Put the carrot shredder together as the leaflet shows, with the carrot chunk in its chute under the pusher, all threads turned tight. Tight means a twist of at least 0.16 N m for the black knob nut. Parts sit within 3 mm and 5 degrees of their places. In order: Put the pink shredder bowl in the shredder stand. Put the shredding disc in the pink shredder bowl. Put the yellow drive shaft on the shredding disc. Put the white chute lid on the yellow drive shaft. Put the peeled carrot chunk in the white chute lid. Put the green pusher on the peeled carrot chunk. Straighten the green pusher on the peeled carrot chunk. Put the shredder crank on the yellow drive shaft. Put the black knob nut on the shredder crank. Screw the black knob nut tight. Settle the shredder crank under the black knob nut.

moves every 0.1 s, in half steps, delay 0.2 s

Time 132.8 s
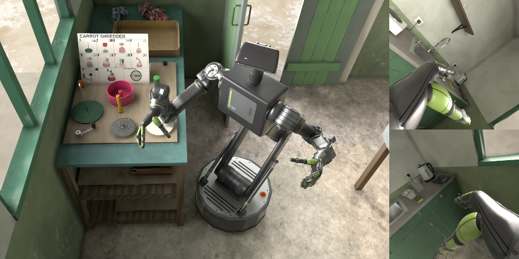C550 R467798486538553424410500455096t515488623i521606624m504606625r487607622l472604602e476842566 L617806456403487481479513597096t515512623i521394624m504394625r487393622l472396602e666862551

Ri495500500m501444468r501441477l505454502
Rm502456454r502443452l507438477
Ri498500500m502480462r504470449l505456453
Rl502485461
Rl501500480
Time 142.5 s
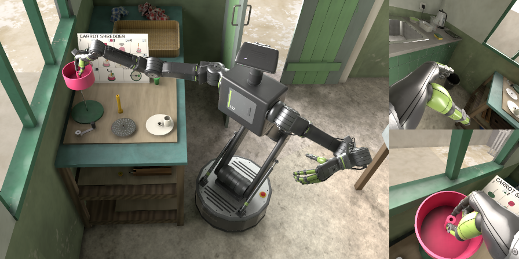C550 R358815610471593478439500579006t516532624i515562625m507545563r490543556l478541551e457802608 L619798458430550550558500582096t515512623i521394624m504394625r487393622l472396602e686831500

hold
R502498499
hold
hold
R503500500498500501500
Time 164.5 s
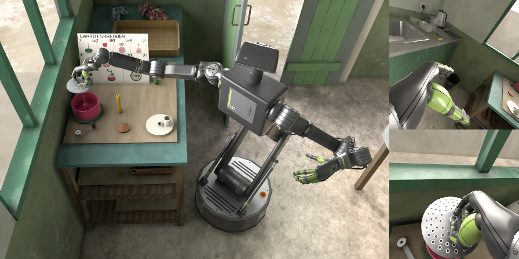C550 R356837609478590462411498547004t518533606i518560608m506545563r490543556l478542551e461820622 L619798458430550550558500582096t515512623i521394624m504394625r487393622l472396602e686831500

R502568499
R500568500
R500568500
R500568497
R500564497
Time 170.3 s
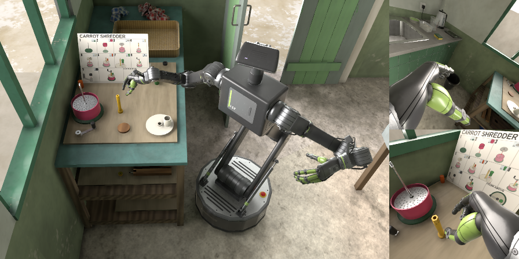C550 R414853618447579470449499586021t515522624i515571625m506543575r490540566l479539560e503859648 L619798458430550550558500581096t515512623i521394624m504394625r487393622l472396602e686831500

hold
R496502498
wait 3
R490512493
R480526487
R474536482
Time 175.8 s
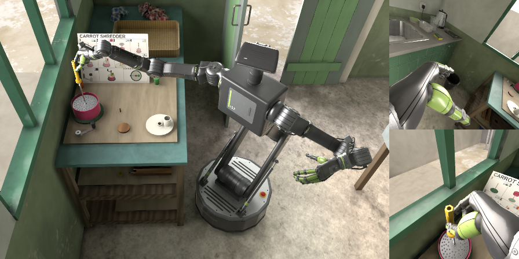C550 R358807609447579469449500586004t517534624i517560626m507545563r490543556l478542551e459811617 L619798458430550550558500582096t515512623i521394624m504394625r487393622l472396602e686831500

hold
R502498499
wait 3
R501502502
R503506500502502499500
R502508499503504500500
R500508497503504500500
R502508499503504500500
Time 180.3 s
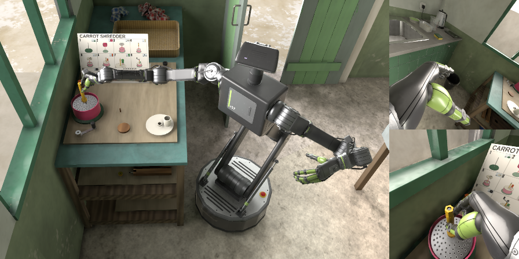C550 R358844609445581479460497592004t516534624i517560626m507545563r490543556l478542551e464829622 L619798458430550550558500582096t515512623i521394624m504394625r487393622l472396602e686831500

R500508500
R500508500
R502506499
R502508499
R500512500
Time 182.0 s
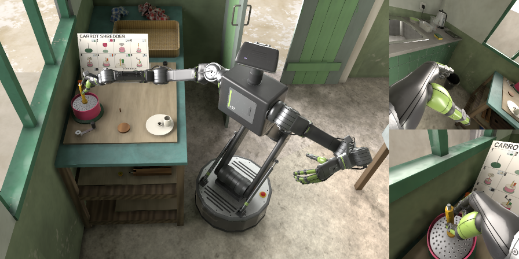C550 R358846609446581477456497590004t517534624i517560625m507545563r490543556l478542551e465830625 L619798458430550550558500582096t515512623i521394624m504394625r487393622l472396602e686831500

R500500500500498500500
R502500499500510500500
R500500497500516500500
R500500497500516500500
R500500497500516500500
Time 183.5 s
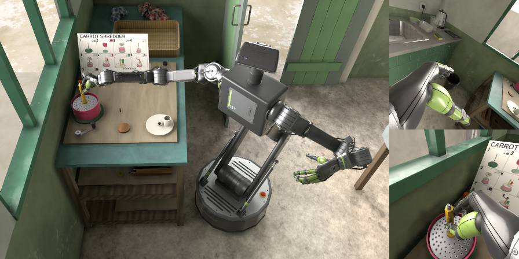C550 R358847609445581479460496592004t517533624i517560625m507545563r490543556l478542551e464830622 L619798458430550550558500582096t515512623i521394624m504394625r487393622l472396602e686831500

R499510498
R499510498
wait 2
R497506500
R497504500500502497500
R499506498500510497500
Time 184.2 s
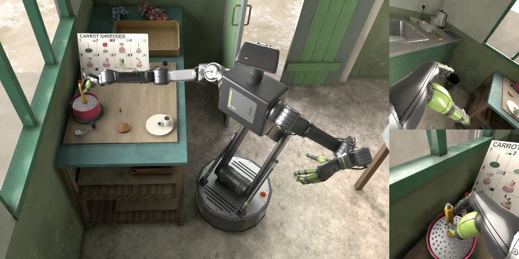C550 R358847609444580479460496592004t518534624i517560625m507545563r490543556l478542551e464830622 L619798458430550550558500581096t515512623i521394624m504394625r487393622l472396602e686831500

R499506498499520498500
R498506497500524500500
R498506497500522500500
R497508500502506499500
R498508501500486497500t500515495i501483493
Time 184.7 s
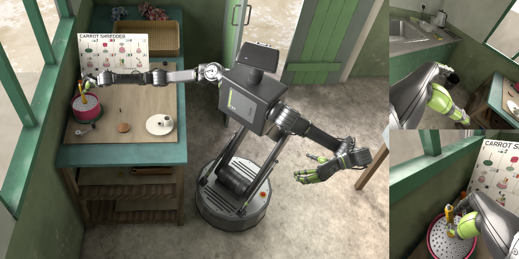C550 R358847609442580487473496596004t517534624i517560625m507545563r490543556l478542551e462829616 L619798458430550550558500582096t515512623i521394624m504394625r487393622l472396602e686831500

R498508504499476498500
R498508504500474500500
R500508503502474499500
R498508501502472499500t499516495i503485494
R498508501499472498500e509498536
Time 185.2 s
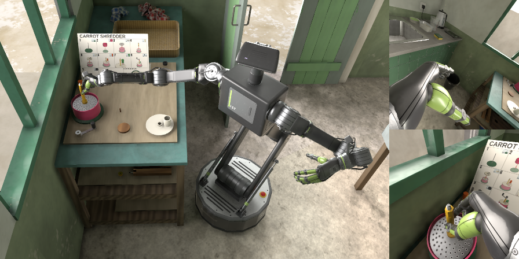C550 R358847610444580479460496591004t518533624i516559625m507545563r490543556l478542551e464830623 L619798458430550550558500581096t515512623i521394624m504394625r487393622l472396602e686831500

R500508500499476498500e506494531
R500500500500496500500e502496509
R502498499500514500500
R502496496500524500500
R502498496500524500500
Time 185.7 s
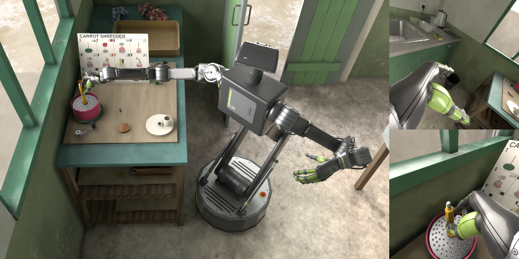C550 R358848610448581471448497585004t516533624i517559625m507545563r490543556l478542551e466830627 L619797458430550550558500582096t515512623i521394624m504394625r487393622l472396602e686831500

R500500497500514500500
R500504500
R501504502
R500504500
hold
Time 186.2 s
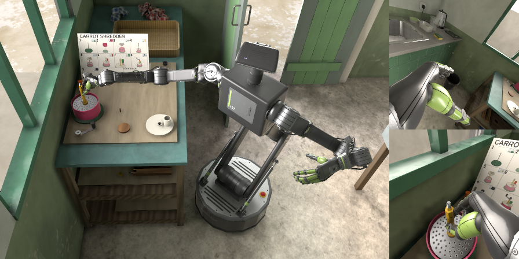C550 R358849610445581478459497591004t516533624i517559625m507545563r490543556l478542551e464830623 L619798458430550550558500581096t515512623i521394624m504394625r487393622l472396602e686831500

hold
R500504500500502500500t500512496i501488496
R500504500500500503500t500504499i500496499
R500504500500500500500t500499500i500501500
Rt500497500i500503500
Rt500495500i500505500
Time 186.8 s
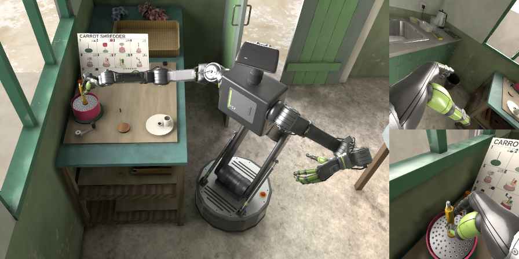C550 R358849610444580478459497591005t516532624i516560625m507545563r490543556l478542551e465831623 L619798458430550550558500582096t515512623i521394624m504394625r487393622l472396602e686831500

R502498499t499489500i499511500m500499505r500498504l500499504
R512480503t499491500i499509500m500500506r500499503l500499503
R526460511t499495500m500500506r500498506l501498506
R540442517m500500506r500499504l500499503
R549432518500500497500m500499505l500500503
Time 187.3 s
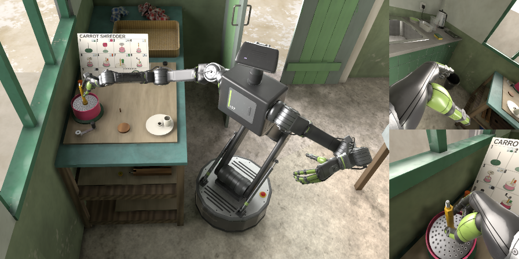C550 R360847610445580478460497592021t515522624i515571625m507544568r490541559l478541554e465830626 L619798458430550550558500582096t515512623i521394624m504394625r487393622l472396602e686831500

R546438515502498493500r500500502l500500502
R538458507503498488500r500500502
R523488498502498486500r500500502
R508508491500500487500r500500502l501500501
R502512493r500500502
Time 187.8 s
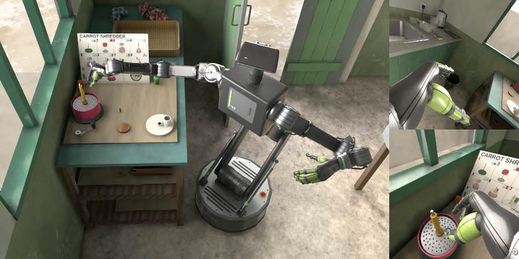C550 R371833613449584479459498591021t515521624i515572625m507543574r490540564l478540558e467826633 L619798458430550550558500581096t515512623i521394624m504394625r487393622l472396602e686831500

R500504497500500497500
hold
hold
R500496497
R500488497e501486504 L500490500e500490500
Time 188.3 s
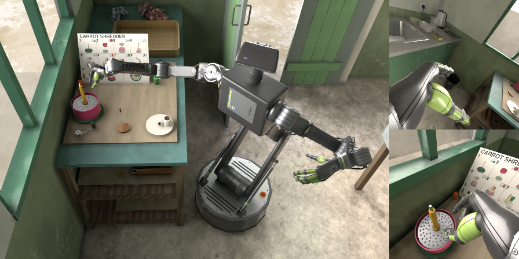C550 R372835612454586479459500591021t515521624i515572625m507543574r490540566l479540559e466827631 L619798458430550550558500581096t515512623i521394624m504394625r487393622l472396602e686831500

R500474500e500470507 L499474498e500476500
R498458501e500460503 L499458498e500462497
R500450500e498458497 L502450499e500456493
R500452500e499460498 L502454499e499458496
R500462500e500462500 L500462500e500462500
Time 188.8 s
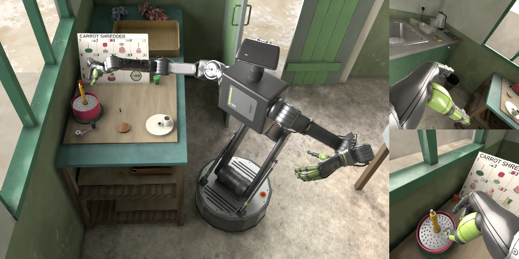C550 R372827612454586479459500591021t515521624i515572625m507543574r490540566l479540559e466819632 L619789458430550550558500581096t515512623i521394624m504394625r487393622l472396602e686824499

R500462500e500462500 L500462500e500462500
R500462500e500462500 L500462500e500462500
R500464500e501464502 L500464500e500464503
R502474499e504466505 L500474500e499468508
hold
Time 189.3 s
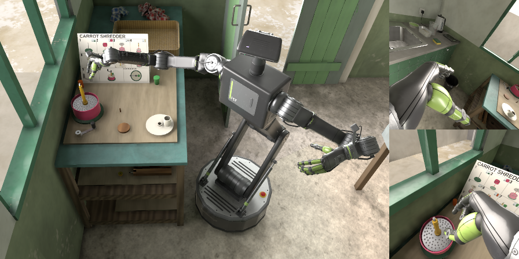C550 R372817612454586479459500591021t515521624i515572625m507543574r490540566l479540559e466808632 L619779458430550550558500581096t515512623i521394624m504394625r487393622l472396602e686813499

hold
hold
hold
hold
B500502500
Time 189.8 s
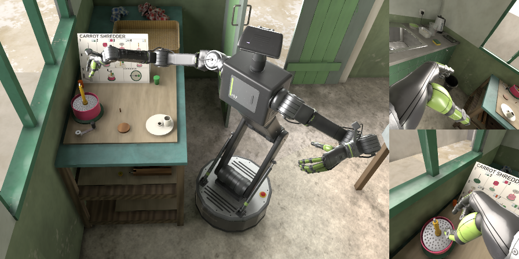C550 R372816612454586479459500591021t515521624i515572625m507543574r490540566l479540559e466806632 L619778458430550550558500582096t515512623i521394624m504394625r487393622l472396602e686811500

B503509500
B507521500
L506502491 B511534501
B514545501
B516552501
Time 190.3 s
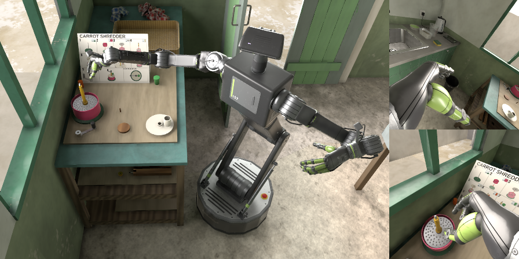C550 R375816606454586479459501591021t515521624i515572625m507543574r490540566l479540559e470806625 L622777452430551550558500582096t515512623i521394624m504394625r487393622l472396602e690811493

B517555501
B518555501
B517552501
B514544501
B510534500
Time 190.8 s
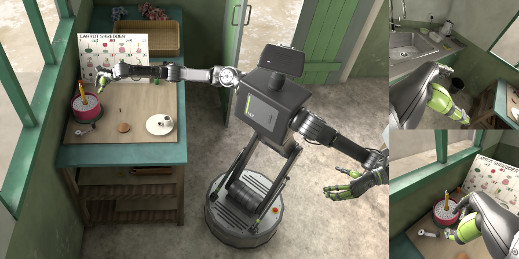C550 R391815577454586479459500591021t515521624i515572625m507543574r490540566l479540559e485806598 L639778423429550550558500582096t515512623i521394624m504394625r487393622l472396602e705811467

B506522500
B503509500
hold
hold
hold
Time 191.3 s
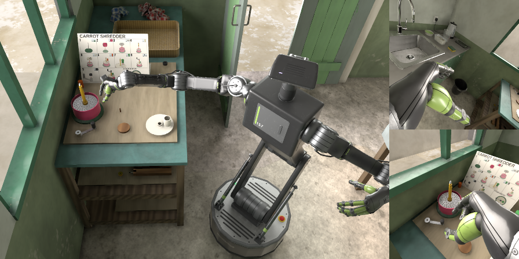C550 R396815568454586479459500591021t515521624i515572625m507543574r490540566l479540559e490806588 L644778414429550550558500582096t515512623i521394624m504394625r487393622l472396602e711811457

hold
hold
hold
R500498500
hold
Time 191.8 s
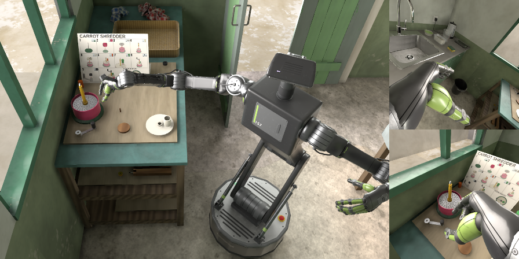C550 R396815568454586479459500591021t515521624i515572625m507543574r490540566l479540559e490806588 L644778414429550550558500582096t515512623i521394624m504394625r487393622l472396602e711811457

hold
hold
Rt500497501i500505502m499500505
Rt499487502i501515502m499505522
Rt500476501i503524501m498527543
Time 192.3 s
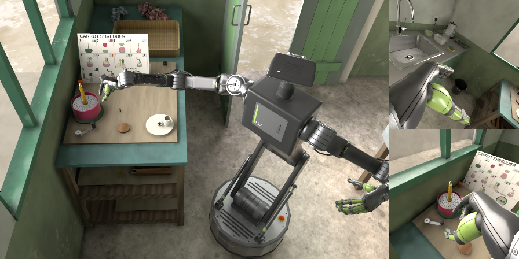C550 R396816568454586479459500591023t515520625i515574626m506543575r490540566l479540559e490806588 L644778415429550550557500582096t515512623i521394624m504394625r487393622l472396602e711811457

Rt500473498i507525498m498551543
Rt500481496i506517496m500554525
Ri505508497m503531506
Rt500496499m502516500
hold
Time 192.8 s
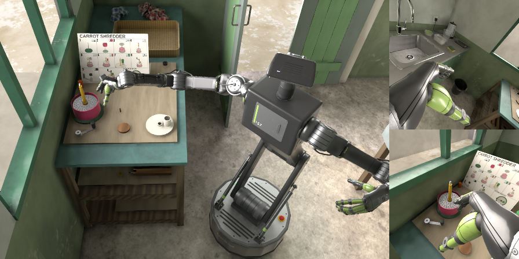C550 R396816568454586479459500591096t515489623i522602625m505600626r490540566l479540559e490806588 L644778415429550550558500582096t515512623i521394624m504394625r487393622l472396602e711811457

hold
hold
R519508506500502500500t500509502i500493500m500491500
R541518511500506500500t500512502i500491500m500488500
R558522521500508500500t500514501i500491500m500489500
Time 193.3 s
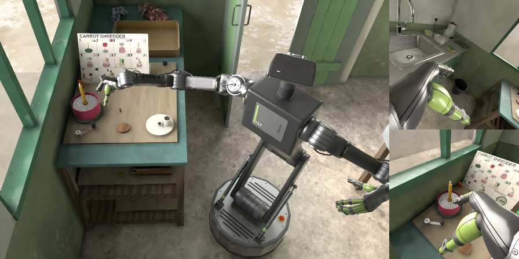C550 R397816568454586479459500591096t515490624i523600626m506604626r490540566l479540559e491806590 L644778415429550550557500582096t515512623i521394624m504394625r487393622l472396602e711811457

R570518527500508500500t500510499i500491499m500489499
R574512532502508499500t500509499i500492499m500490499
R578510537500510497500t500502500i500499500m500497500
R582512546500512497500t500503500i500498500m500497500
R587514555500512497500t500506500i500496500
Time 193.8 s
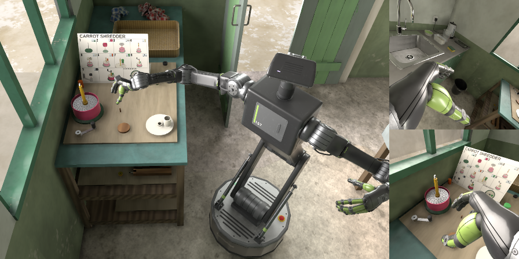C550 R416821575452586483466499594065t515507624i523586625m506587625r490540566l479540559e501810604 L644778415429550550558500582096t515512623i521394624m504394625r487393622l472396602e711811457

R585518563500512497500t500513500i500492500m500494500r500500497l500500498
R581524571500514500500t499500500i501500500m500499500r499500500l500499500
R578528577502514499500t500496500i500502500r500500501e575556523
R575530579500512497500i500503500e581548524
R572534576500512497500l500500501e583546520
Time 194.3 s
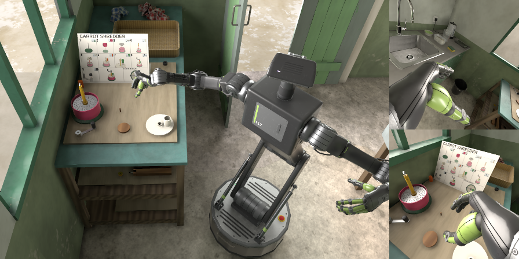C550 R438826592451586489477499597057t515511624i524583625m506584625r490540566l479539559e519827611 L644778415429550550558500582096t515512623i521394624m504394625r487393622l472396602e711811457

R571538571502512499500e588544514
R576546558502512499500e593542507
R580552540502512499500e597538502
R580562507502510499500e594538492
R575564476500508500500e585534483
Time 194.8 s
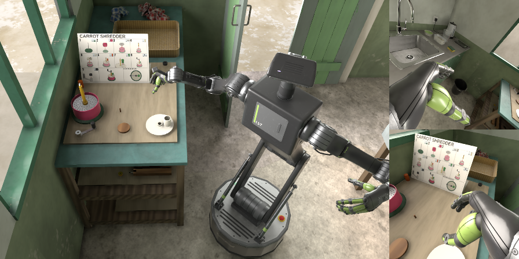C550 R459837609450587494487499599060t515509624i524584625m506584625r490540566l479539560e544839614 L644778415429550550558500582096t515512623i521394624m504394625r487393622l472396602e711811457

R565564451499508498500e566528478
R558562434500506497500e549524475
R550558427502504499500e541524474
R545554431500504500500e535522474
R536542445e526516478
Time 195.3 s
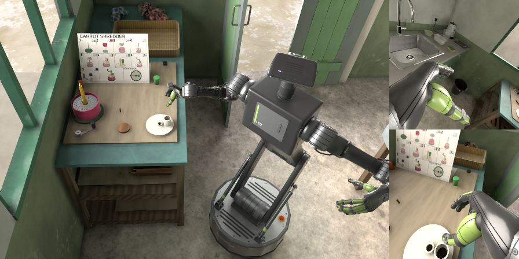C550 R477854596450587498493498600060t515509624i524584625m506585625r490540566l479539560e561847607 L644778415429550550558500582096t515512623i521394624m504394625r487393622l472396602e711811457

R526530461e518512484
R512516479499500498500e508506491
R502506493
R497502500
hold
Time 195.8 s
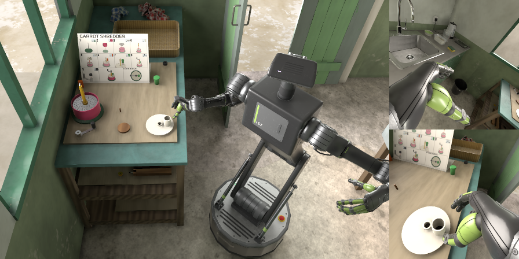C550 R483861587450587498494499600060t515509624i524584625m506585625r490540566l479539560e565849604 L644778415429550550558500582096t515512623i521394624m504394625r487393622l472396602e711811457

hold
hold
R496500501
hold
R496502501
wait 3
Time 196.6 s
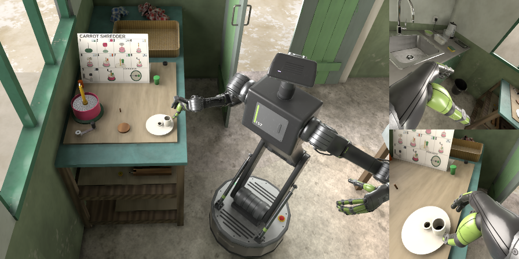C550 R483862587450587498494499600060t515509624i524584625m506585625r490540566l479539560e565849604 L644778415429550550558500582096t515512623i521394624m504394625r487393622l472396602e711811457

R490514497
R482530496499500498500
R475540496
R472546496e492504493
R472546496
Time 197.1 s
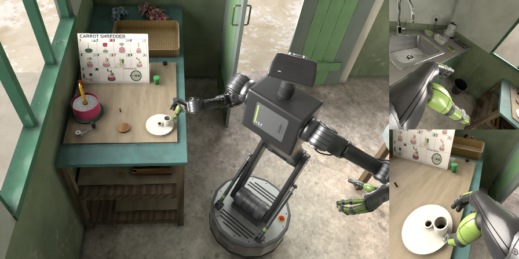C550 R480867587451587498494499600060t515509624i524584625m506585625r490540566l479539560e565850602 L644778415429550550557500582096t515512623i521394624m504394625r487393622l472396602e711811457

R476538498
R482530499
R486520498
R492510499
hold
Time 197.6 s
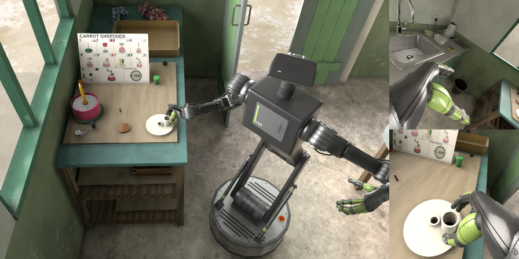C550 R475877586451587498494499600060t515509624i524584625m506585625r490540566l479539560e563852600 L644778415429550550558500582096t515512623i521394624m504394625r487393622l472396602e711811457

hold
hold
Rt500512500i500488500m500488500
hold
Rt500512500i500488500m500488500
Rt500503500m500495500
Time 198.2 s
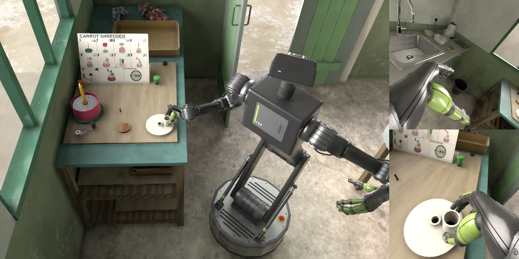C550 R475877586451587498494499600042t515518625i524575626m506575625r490540566l479539560e563852600 L644778415429550550558500582096t515512623i521394624m504394625r487393622l472396602e711811457

Rt500498500i500499500m501500500
Rt501510498i499495499m500496499r500500499l500500499
Rt502522494i499490497m500492497r500500497l501500497
Rt502529491i499486496m499487495
Rt502527492r500500497l501501497
Rt502527492i498484496m500486496r500500497l501501497
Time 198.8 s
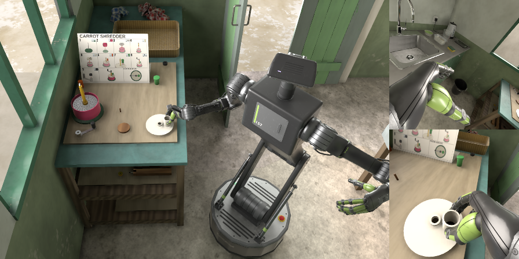C550 R475877586451587498494499600034t515522624i524571625m506571625r490540563l479539557e563852600 L644778415429550550557500582096t515512623i521394624m504394625r487393622l472396602e711811457

Rt502519495i498488497m500490497r500500497
Rt502519496m500491498r500500497l500500498
Rt502518496i498489498r500500497l500500498
R497492500t502517496i499490498m500492498l500500498
R497476500r500501498l500501498
R493454500500496500500t501517497m500493498e478492511
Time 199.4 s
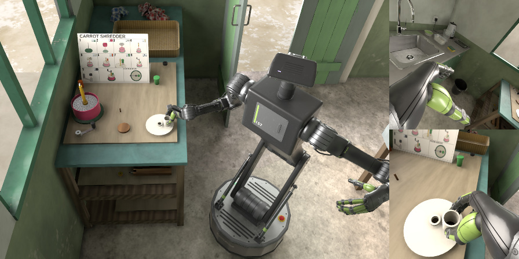C550 R475877586451587498494499600034t515521624i524571626m506570625r491540559l479540553e563852600 L644778415429550550558500582096t515512623i521394624m504394625r487393622l472396602e711811457

R484436499500490500500t501516497r499501498e467486520
R473424500502486499500t502519496m500492498r499501499l500501499e456484521
R464414502500482500500t502521495i498489498e447480520
R457408503500478500500t502523494i498488497m500490497r500502499e441476522
R456408501500474500500t502522494e437474520
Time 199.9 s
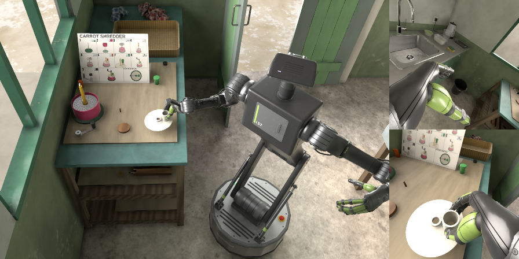C550 R471861587452587494486499599034t515521624i524570626m506570625r490541557l478541551e554848605 L644778415429550550558500582096t515512623i521394624m504394625r487393622l472396602e711811457

R454408502501474502500t502521495i499489497m500491497e436472518
R452410503501474502500e436468515
R446410505500472500500t502520495e435462514
R442416509500470500500e438460511
R437420510501468502500e443458511
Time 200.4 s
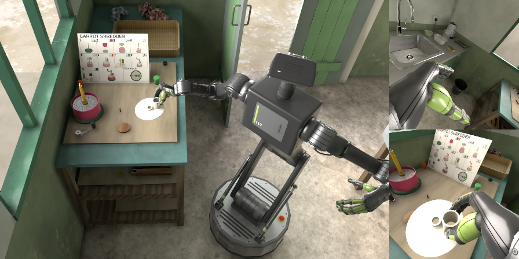C550 R458836587454587483463499593034t515521624i524570626m507570625r490543556l478542551e536840610 L644778415429550550558500582096t515512623i521394624m504394625r487393622l472396602e711811457

R431424512501466502500e444456509
R426430515500464500500e448454507
R426440518500464500500e454454505
R424448519500466503500e458454504
R424454519500466503500e461452504
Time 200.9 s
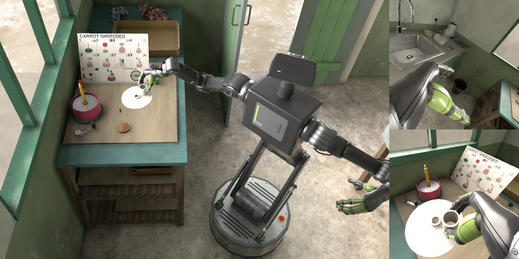C550 R441816590463588469436500577034t515521624i524570626m507570625r490543556l478542551e521827612 L644778415429550550558500582096t515512623i521394624m504394625r487393622l472396602e711811457

R424460519500464503500
R424464522501464502500
R427470523500466500500
R430474523500466500500
R441486522501468502500
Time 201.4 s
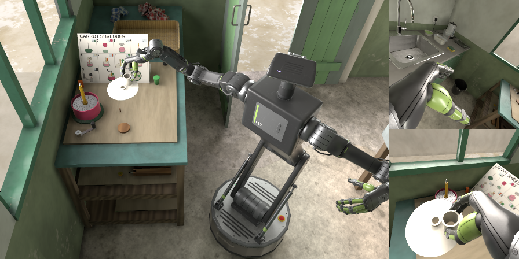C550 R421805596475587458414500551034t515521624i524570626m507570625r490543556l478542551e510812613 L644778415429550550558500582096t515512623i521394624m504394625r487393622l472396602e711811457

R455500524501472502500
R470508520501478502500
R481510514500486503500
R489508508498492501500
hold
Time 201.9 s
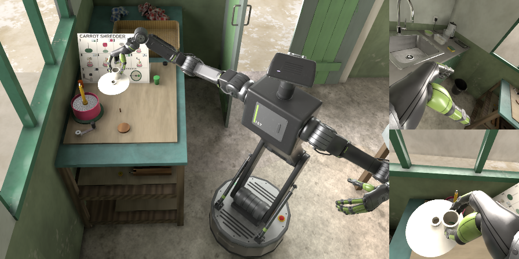C550 R409803602487587453404500526034t515521624i524570626m507570625r490543556l478542551e504800612 L644778415429550550558500582096t515512623i521394624m504394625r487393622l472396602e711811457

hold
hold
hold
hold
R503496498
